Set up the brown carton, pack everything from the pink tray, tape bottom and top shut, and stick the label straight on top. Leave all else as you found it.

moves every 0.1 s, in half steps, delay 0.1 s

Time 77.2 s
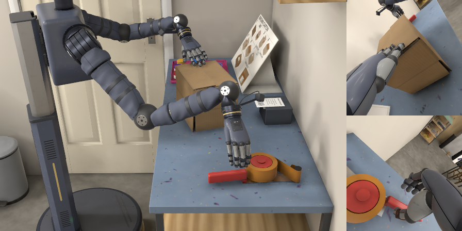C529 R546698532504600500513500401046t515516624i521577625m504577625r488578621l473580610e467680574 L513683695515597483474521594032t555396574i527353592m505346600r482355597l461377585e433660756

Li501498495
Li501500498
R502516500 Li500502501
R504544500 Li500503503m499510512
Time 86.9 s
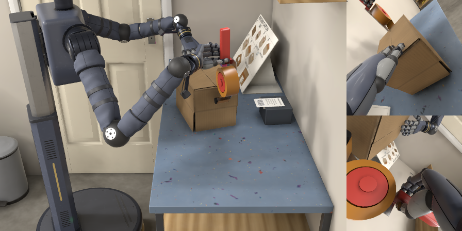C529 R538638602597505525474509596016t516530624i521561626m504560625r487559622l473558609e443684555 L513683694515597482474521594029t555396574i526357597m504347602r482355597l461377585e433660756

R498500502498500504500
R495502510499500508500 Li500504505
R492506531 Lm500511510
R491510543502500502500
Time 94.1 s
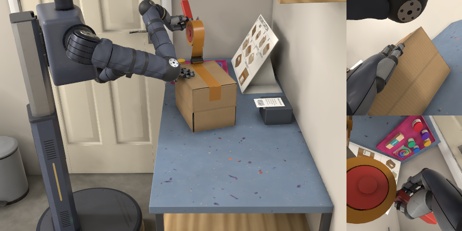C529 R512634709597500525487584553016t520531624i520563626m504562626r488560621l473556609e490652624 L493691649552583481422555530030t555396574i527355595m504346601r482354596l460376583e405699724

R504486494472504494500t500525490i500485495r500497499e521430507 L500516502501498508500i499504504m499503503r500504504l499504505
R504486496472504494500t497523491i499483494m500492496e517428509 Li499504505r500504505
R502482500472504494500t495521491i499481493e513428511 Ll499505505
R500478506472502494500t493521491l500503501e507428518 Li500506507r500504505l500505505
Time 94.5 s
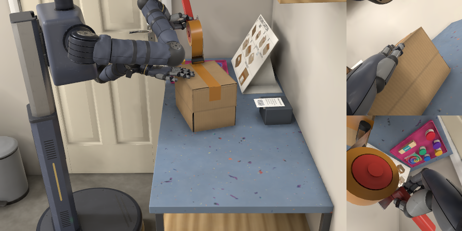C529 R513632708598500522493594534013t525535622i519566627m504561626r487557620l473553608e493637626 L493690649552583481422555529030t555396574i526356596m504347602r482355597l460377584e405699723

R495486520480500495500e502438522 Li500504505l500505505
R493498537t489519492e496450528 Li500504505m500502502l500505506
R489508543496498498500e492462533
R491514543t487518493i502479494e490476533 Lr500503503
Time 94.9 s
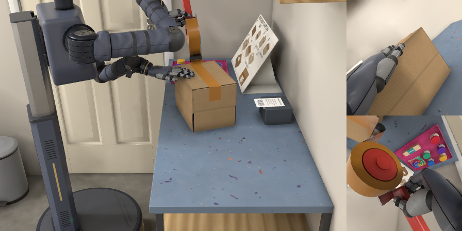C529 R511631714598499522495597526012t526537622i518567627m504560626r488557620l473556609e493626631 L493690649552583481422555529029t555396574i527356596m504347602r482355598l460377585e405699723

R491522539498498498500t486518493 L502518504l500505505
R492528535496498498500t485517493 Lm500502502l500504505
R496522522t484517493i501478493m501493497
R499508510
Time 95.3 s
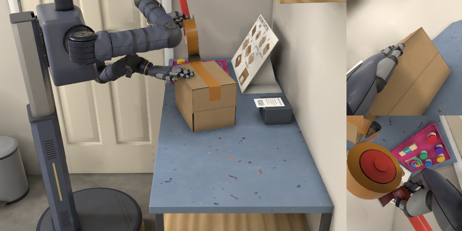C529 R509636721597498523496597524013t524536622i519568627m504561626r488557620l473556609e491627637 L493690649552583481422555530029t555396574i527356597m504347602r482356598l460377585e405700723

Rt484517492 Lm500502503
Ri501476492m501491496 Ll499505505
Lm500502502l499504504
Lm500501501
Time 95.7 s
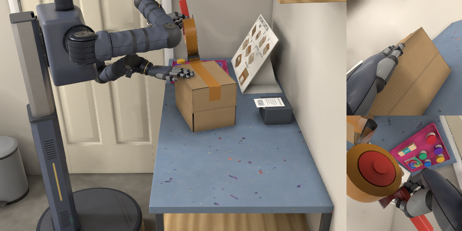C529 R509636721597498523496597525014t522535623i521567627m504562626r487558621l473556609e491627637 L493690649552583481422555529029t555396574i527357597m504347603r482356598l460377586e405700723

R500500500t486519492i500478493 Lr500502502l499504503
R492512507496496498500 Li499504504
R481526515494494496500 Ll500505504
R477536520492494495500t487520492i499481493r501498499
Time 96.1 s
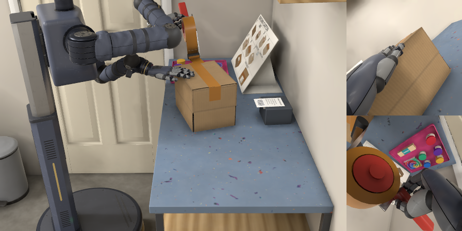C529 R507639723597497525497597523015t520534623i522565627m504562626r487559621l473557609e490628638 L493690649552583481422555529029t555396574i527356597m504347602r482355597l460377585e405700723

R479540517492494495500e493504515 Lr500502503l500504504
R489544511490496497500e497492508
R496546506488500497500e497494508 Ll499503503
R500544502484500497500e495504510 Lm500501501
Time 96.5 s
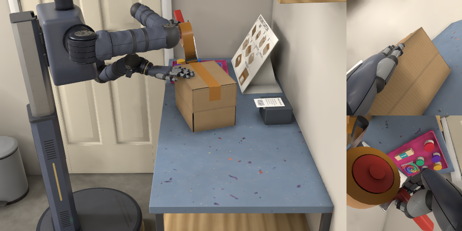C529 R504648726596496528499599517015t520534623i521565627m504562626r488559621l473557609e489628641 L493690649552583481422555530029t555396574i527356596m504347602r482355598l460377584e405700723

R502540498480500495500e495508508 Lr499501502
R504526494474500494500e493494515
R502510496470502494500 Lr499501501
R500500498466502494500e488494523 Lr500502502
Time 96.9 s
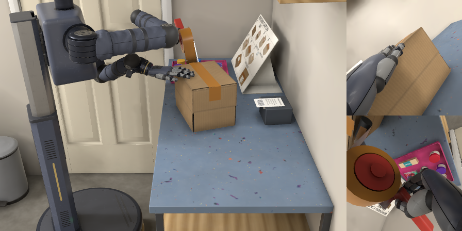C529 R504654725596496528504600500015t521534623i520567627m504562626r488558620l473557609e487628644 L493690649552583481422555530029t555396574i527356596m504347602r482355597l460377584e405699723

R502500496463500493500 Li499505505r500503503
R502502496463500493500 Lr500502502
R504502494463502493500 Li499504505r500502502l499503504
R504508494474502496500 Li499505505r500501501
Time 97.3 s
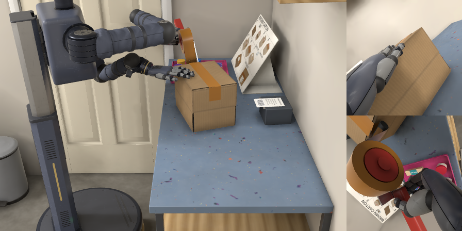C529 R504654725596498529508597479014t524535623i519567627m504560626r488557620l473557609e485627648 L493690650552583481422555530029t555396574i527357597m504347602r482355598l460377585e405699723

R505516492486504499500 Li499504505l500503504
R505522490m500496498r500501501 Lr499501500l500504505
R505520490 Lr499501500
R505514492 Lr499501500
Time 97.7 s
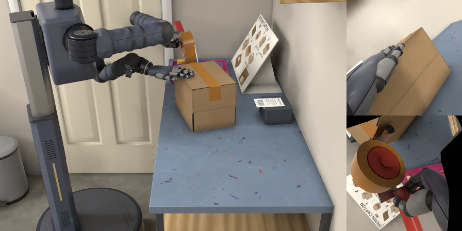C529 R504658724596499528509596472013t526536623i518567627m504558625r488558621l473557609e484628650 L493690650552583481422555530029t555396574i527357597m505347602r482355598l460377585e405699723

Lr499501499l499505505
Rr500499500 Lr499500498
Li498504504m500500501r499499497
Lr499499496l499504504
R507488483504502502500 Lr499498495l499503503
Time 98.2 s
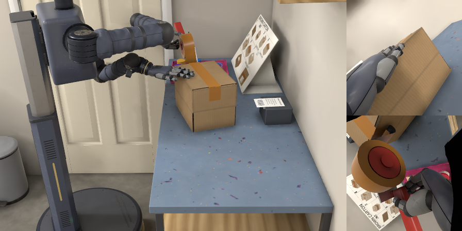C529 R504659724596499528509596472012t526536623i518568627m504558625r488557621l473557609e484628649 L493690650552583481422555530029t555396574i527357597m505346602r482355597l460377586e405699723

R510472471516502505500 Lm500502502r499497494
R513464461523502506500i503478493m501496498r500499500 Lm500503503r501500501
R513464459524502506500 Lm500503502r501502504
R513466459525502506500 Lm500501500r501502504
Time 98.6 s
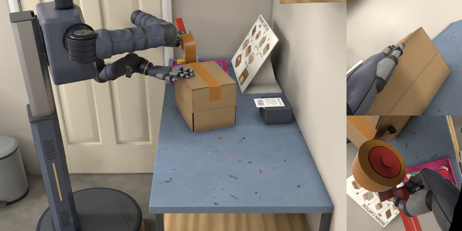C529 R506654719596500528504599487012t528536622i519568627m505558625r488557621l473557609e489627640 L493690649552583481422555530030t555396574i527356596m504346602r482353594l460376584e405699723

R513470457526502506500 Lr500502502l500505505
R513472455526502506500 Li499505506
R513474455527502508500 Lr500501501
R512482469518502505500 Lm500500501r500501502
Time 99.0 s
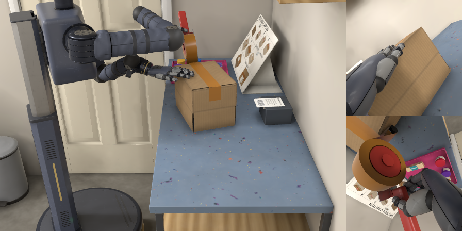C529 R507648712596499527499600507012t528536622i519568627m505558625r488556621l473557609e493628630 L493690650552583481422555530030t555396574i527356596m504346601r482355596l460377584e405699723

R509494483 Li499505505
Lm500502502l499505505
Lm500501501r500501501
R502500498496500500500 Li499506506l499506506
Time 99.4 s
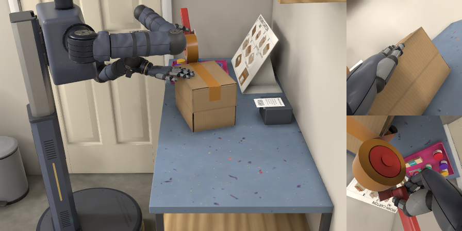C529 R509646709596499527496599517012t528536623i519568627m505558625r488556621l473557609e495629625 L493690650552583481422555530029t555396574i527356596m505346602r482354597l460377584e405699724

R495498520512498501500
R488494551534498502500 Lr500502502
R483476565542498503500
R484454563540496505500 Li499506506
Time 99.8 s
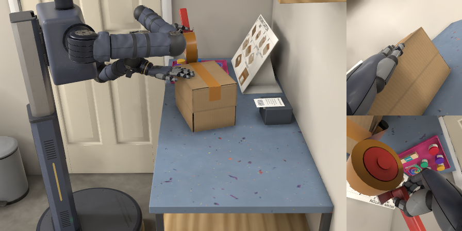C529 R507645713596497528495595529014t524535623i522567627m505561626r488556621l473557609e494632626 L493690649552583481422555529029t555396574i526357596m504346602r482355597l460377585e405699723

R490428535532496506500
R500410498523500506500i498479493m500491497r500496499 Li499506507l500506506
R513412451519502509500
R522426414521502513500
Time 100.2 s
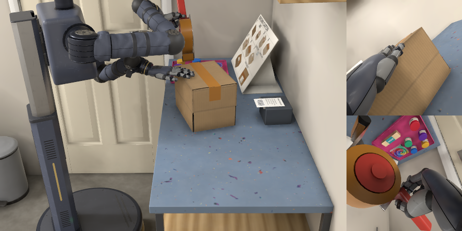C529 R505629720596495527489584554016t519533623i523565627m505562626r488558622l473557609e494629626 L493690649552583481422555530029t555396574i527357597m504346602r482355597l460377585e405699723

R531436394521502515500 Ll500506506
R530442390521504515500 Li499506506
R530452388523504512500 Lr501501501l500506507
R530466388525502510500
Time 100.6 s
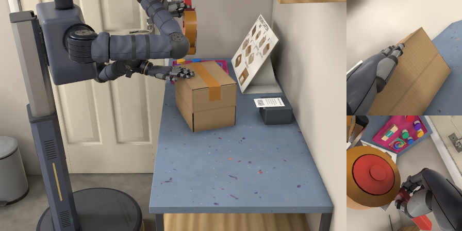C529 R511616697597501525482572567016t519532624i523564626m505561626r488558622l473557609e497630604 L493690649552583481422555529029t555396574i527357597m504347602r482355597l460378585e405699724

R534480381527502508500i498481493m500492496r501495498 Ll500506506
R534490381527502508500 Ll500505505
R522496418518500505500
R510500469 Li499505506l500505506
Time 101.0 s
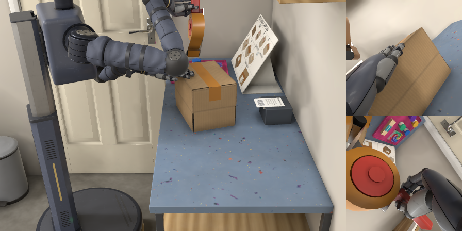C529 R517612675597503525478557579016t519532624i522564626m505561626r488558621l473557609e494635582 L493690649552583481422555529029t555396574i527357597m504347602r483355597l460377585e405699724

R502500502
Li499505506r500501502l501505505
R502500502 Ll500509508
Li498506506l500506505
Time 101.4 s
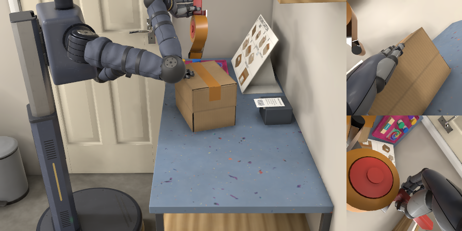C529 R518612672597503525478554581016t518531624i522563626m505560625r488557621l473557609e492637577 L493690650552583481422555529029t555396574i527356597m504347602r483355597l461377585e405699723

R502500498 Lr499500500
R502500498 Ll500505505
Li499505505
Li499505505
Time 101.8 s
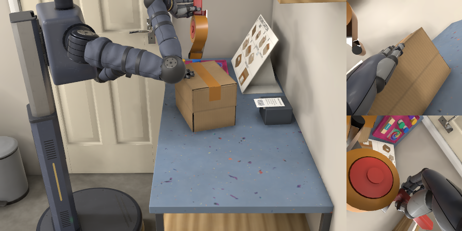C529 R519612671597503525478554581016t518531624i522563626m505560625r488557621l473557609e492637577 L493690649552583481422555529029t555396574i526357597m504347602r482355597l460378585e405699724

hold
hold
R543506481497522492500t488525489i498481492m500493497 L502494504r500500499
R583512456495542484500t488526488i498480492 L500468506499496510500
R597514431496552478500 L497438514483486519500i500504504r500501500l500504505e530496474
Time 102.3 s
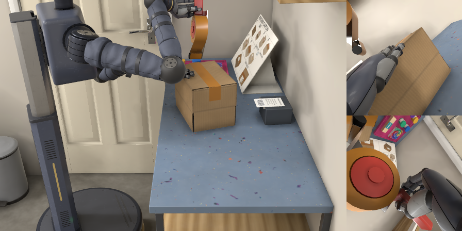C529 R524613668599499514489556582016t518531624i521563626m505560625r488557621l473557609e491637576 L493688650551584482421554529028t555396574i526360600m504347602r482355597l460380588e407698723

R588510412502554476500 L496416526466476526500i501498498r500500501l500498498e534494464
R571506397506554474500 L513406539452478527500i501496496r500500501l500496495e552476500
R562504389508552471500 L536410550446486524500i501495495l500496495e568454553
R558506390510548471500 L553436566443494520500l500497497e547450595
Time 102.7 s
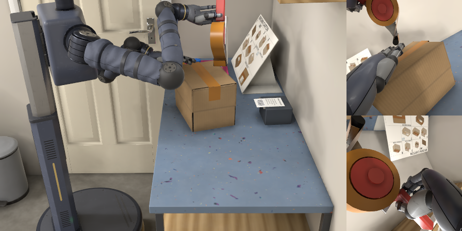C529 R543614647595482475530551580016t517531624i521563626m505561625r488558621l473557609e488642570 L494671656540584464410544504028t555396574i527358599m504347602r482355597l460380587e417693724

R554510388512546473500 L560468578441500516500r500500499e508462608
R548512382514546473500 L554504586439504512500r500500499e464486593
R542512379514544471500 L542534589439506512500r500501500
R536512381516542471500 L530560588441506512500r500501500
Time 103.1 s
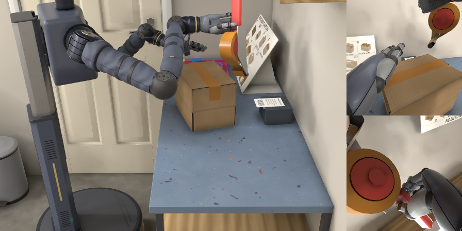C529 R554617621576469443565533568016t516531624i521563626m505561625r488558622l473557609e481646561 L506666671530565430406531488029t555396574i527356597m504347602r483358602l460377585e413689743

R534516387516538473500t490526489r501493497l497500500 L524576585443504510500r500496495
R532520389518536475500 L520586581443502512500e439520516
R532524385520536475500e483508483 L515592577441500514500e447540466
R530528382522536472500e487508487 L510580561439496514500e459546433
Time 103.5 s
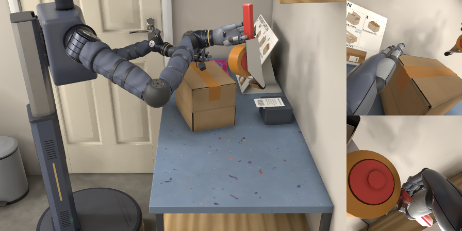C529 R561620596550466420586510550016t515530624i521562625m505561625r488559622l470557609e477649556 L511681689524533408403516481029t555396574i527356597m504347602r483359602l460377585e400694746

R528532378522534472500l501500500e489510493 L507564544441492512500
R526540378524532474500e494512498 L504538524459492509500
R526544380526532474500e498512504 L501516508482496505500
R522548386528530476500 L500500502496500500500
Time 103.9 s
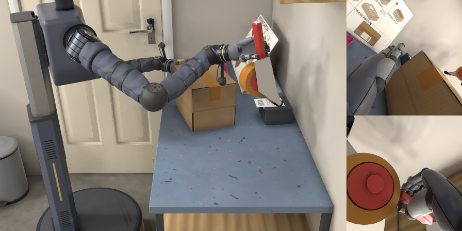C529 R566628572525474407595488529016t514529624i521560625m505560625r488559622l470557609e475651555 L512692696527502404404501473029t555396574i527356597m504347602r483358601l460377585e396699736

R520554388529526478500i500485494l502498500
R519564392531522480500 L498498500500500500500
R517570395535518482500
R513578403537514489500
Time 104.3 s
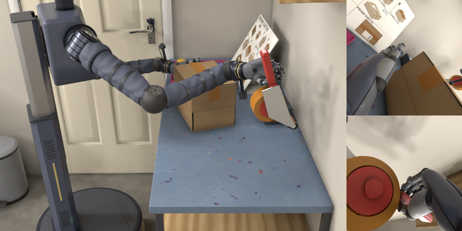C529 R571643544500496400594466502016t513528624i522559625m505560625r488559622l471557609e476655558 L512692697527500404404500473029t555396574i527356597m504347602r483358601l460377585e396699735

R510584411540506495500t493530488i498487495m500495498r500492496l502499499
R507584427540498503500
R504580444539490509500
R502554468529488510500e482494475
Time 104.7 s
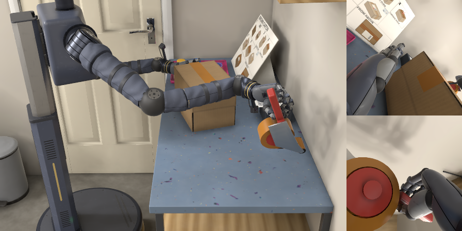C529 R574662526496524403594467488017t513528624i522559625m505559625r488559621l472557609e473656556 L512692697527500404404500473029t555396574i527356597m504347602r483358601l460377585e396699735

R499520488
hold
hold
R498496504502500500500t495530489r501494497
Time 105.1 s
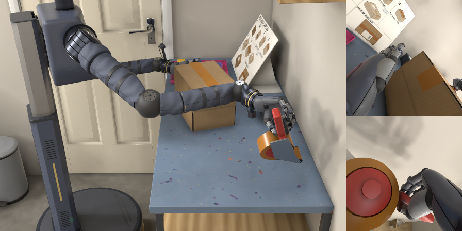C529 R574667523500532405595471490017t513528624i521559625m505559625r487559621l472557609e472656554 L512692697527500404404500473029t555396574i527356597m504347602r483358601l460377585e396699735

hold
hold
L498498500
Rt496530488r501494498l502499500
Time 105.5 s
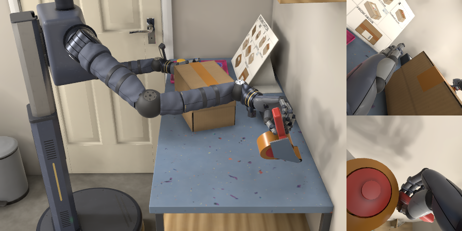C529 R574667524500533405595471490017t513527625i521559625m505559625r488559620l472557609e472656554 L512692696527500404404500473029t555396574i527356597m504347602r483358601l460377585e396699735

R500498502502500500500
hold
R498496500
R496504498504500502500t497530488
R489526493517498507500
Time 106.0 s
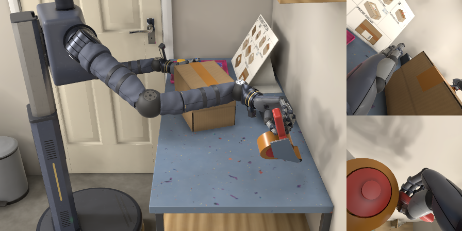C529 R574668523500533406595471489017t513528624i521559625m505560625r488559621l472558609e472656554 L512692696527500404404500473029t555396574i527356597m504347602r483358601l460377585e396699735

R483546487529496510500
R481548485533500508500 L498498500
R479544487530510502500
R475538490526520494500t498530488m500496499r500495498
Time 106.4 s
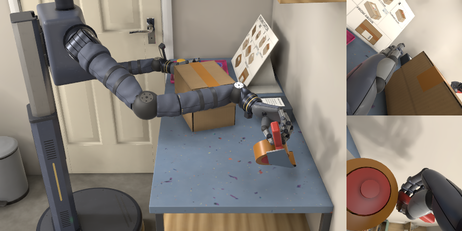C529 R571678521497551414597480485017t513528624i521559625m505559625r488559620l473558609e469656551 L512691696527500404404500473029t555396574i527356597m504347602r483358601l460377585e396699735

R474534494523524490500
R474528496523526488500
R474526496523528486500
R472526500521528485500
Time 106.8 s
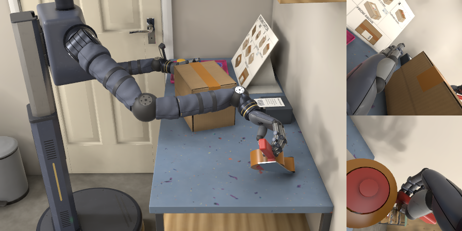C529 R565686519487565425591477464017t514528624i521559625m504560625r488558620l473558609e469659553 L512692696527500404404500473029t555396574i527356597m504347602r483358601l460377585e396699735

R472524502521528485500
R474524502523528486500t499530488l500499500
R474524502523528486500
R476524506523526486500
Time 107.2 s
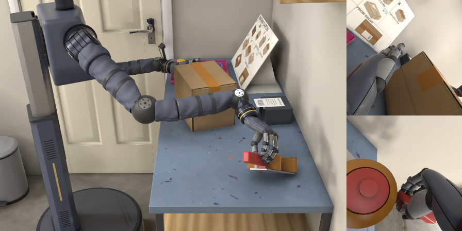C529 R559693520480578441578476442017t514528624i521559625m504560625r488558620l473558609e468662554 L512692697527500404404500473029t555396574i527356597m504347602r483358601l460377585e396699735

R479524510523526484500
R479524510523526486500l499498499e496506500
R479524510523526486500
R479524510525526486500
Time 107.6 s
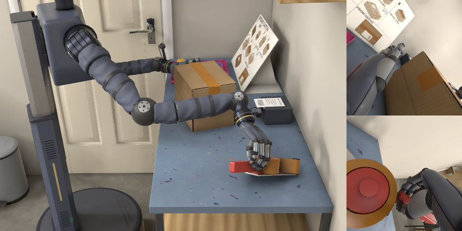C529 R554700522479589459563480425017t514528624i521559625m504560625r488558620l473557609e467664555 L512692696527500404404500473029t555396574i527356597m504347602r483358601l460377585e396699736

R479526512525524486500
R479526512525524486500
R481526511525526486500t500531488i499486494r501496499l500499500
R483526513525524484500
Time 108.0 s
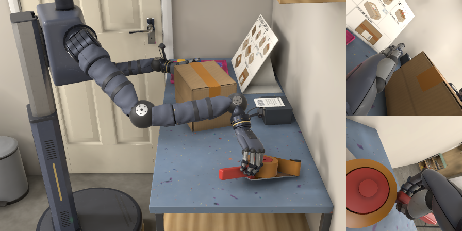C529 R550706525483596479546489412017t514528624i521559625m504560625r488558620l472557608e465667555 L512691696527500404404500473029t555396574i527356597m504347602r483358601l460377585e396699736

R485528515525524484500
R485530515525524484500
R487526513521520486500
R493514509513512491500
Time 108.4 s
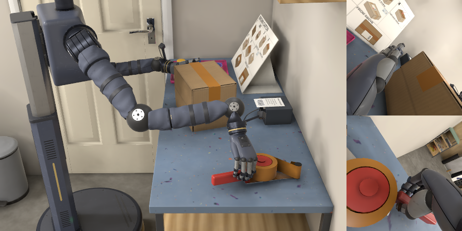C529 R547713528492600500529502404017t514528624i521560625m504560625r488558620l473557609e462671556 L512691697527500404404500473029t555396574i527356597m504347602r483358601l460377585e396699736

hold
hold
hold
Lt501501500i499501501r499496495
Lt514511507i498507508m500504504
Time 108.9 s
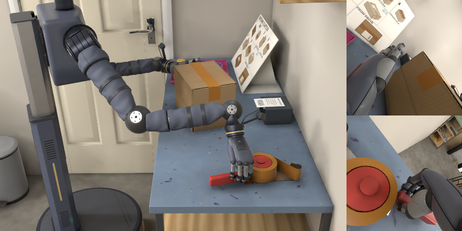C529 R547714529494600504526505403017t514528624i521560625m504560625r488558620l473557609e462671556 L512691697527500404404500473029t555396574i527356597m504347602r483358601l460377585e396699736

Lt523539524i496519517m500515513r500502502l501502502
Rt501530488i499485494r500496499 Lt510568541i496528522m500528518r503517514l504505507
Lt472588544i496527518m499534516r505531519l508512512
Lt442582528m499527511r504526515l510515513
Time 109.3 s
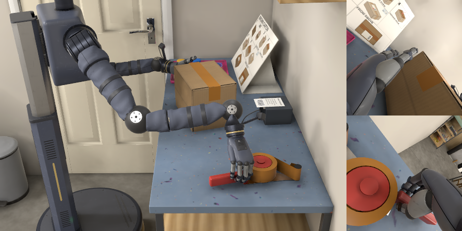C529 R546714529494600504526505404016t515529624i521560625m504560625r488559620l473557609e462671556 L512691697527500404404500473055t575443605i523378616m504368618r484368611l462381589e396699736

Lt451549511i499512505m500518505r502516506l507510509
Lt474527498m500511502r500506501
Lt488510497r500505501l501503502
Lt493506498l501502502
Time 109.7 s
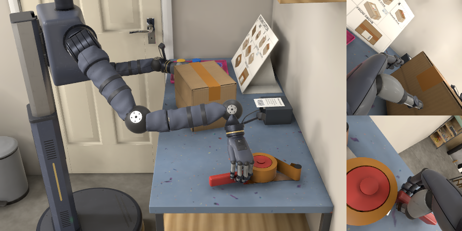C529 R546714529494600504526505404016t515529624i521560625m504560625r488559620l473557609e462671556 L512691697527500404404500473096t522509624i521394624m504392625r487391621l471394601e396699736

Ll501500500
hold
hold
hold
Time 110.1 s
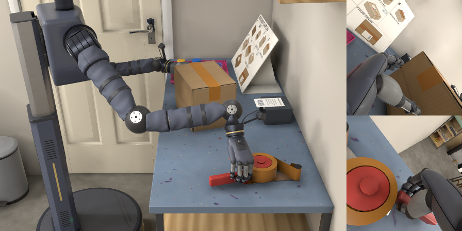C529 R546714529494600504526505404016t515529624i521560625m504560625r488558620l473557609e462671556 L512691697527500404404500473096t516513623i521395624m504394625r487393622l472396602e396699736

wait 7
R500498500
Rt502530488m500496499l500498500
hold
hold
R500498500500500500500
hold
